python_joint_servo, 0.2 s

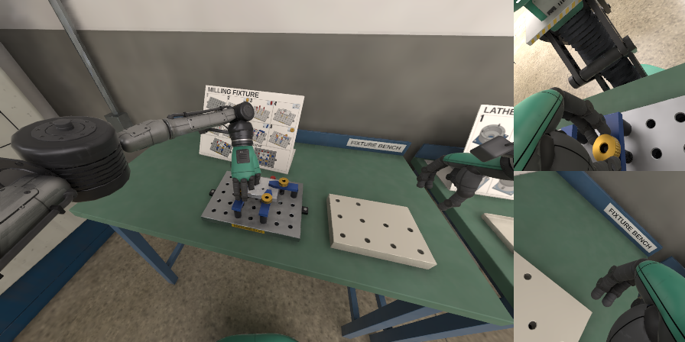R joints 136 113 -114 132 69 -78 30, 381 -418 176, -1 0 -100, 98 -17 -1, 50, tips 15 15 124, 24 79 125, 6 79 125, -10 40 66, -22 39 60. L joints 96 9 -100 54 125 -105 -128, 480 34 87, 0 -1 -100, 100 10 0, 23, tips 20 -29 124, 24 -67 125, 6 -66 124, -10 -41 60, -21 -40 54. Torso joints 269. Base. Head -2 35. Camera 131 -3 471, 75 -2 -66, -3 -100 0
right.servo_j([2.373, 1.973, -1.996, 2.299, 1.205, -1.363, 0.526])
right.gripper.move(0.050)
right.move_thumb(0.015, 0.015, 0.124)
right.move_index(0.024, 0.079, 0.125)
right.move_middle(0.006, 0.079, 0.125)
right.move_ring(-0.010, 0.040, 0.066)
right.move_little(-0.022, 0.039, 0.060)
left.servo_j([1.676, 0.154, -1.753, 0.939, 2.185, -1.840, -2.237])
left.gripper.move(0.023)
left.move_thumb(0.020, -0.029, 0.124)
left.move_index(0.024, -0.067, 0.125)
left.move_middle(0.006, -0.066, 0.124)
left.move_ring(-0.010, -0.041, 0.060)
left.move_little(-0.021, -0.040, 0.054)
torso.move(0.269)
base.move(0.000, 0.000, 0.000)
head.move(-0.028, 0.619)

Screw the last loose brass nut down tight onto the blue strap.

right.servo_j([2.373, 1.972, -1.995, 2.301, 1.205, -1.364, 0.528])
right.move_thumb(0.015, 0.014, 0.125)
right.move_index(0.025, 0.080, 0.125)
right.move_ring(-0.010, 0.040, 0.065)
right.move_little(-0.021, 0.039, 0.060)
left.servo_j([1.676, 0.089, -1.762, 0.897, 2.101, -1.934, -2.445])
left.gripper.move(0.006)
left.move_thumb(0.019, -0.070, 0.103)
left.move_index(0.021, -0.044, 0.117)
left.move_middle(0.006, -0.047, 0.116)
left.move_ring(-0.010, -0.042, 0.057)
left.move_little(-0.021, -0.040, 0.053)
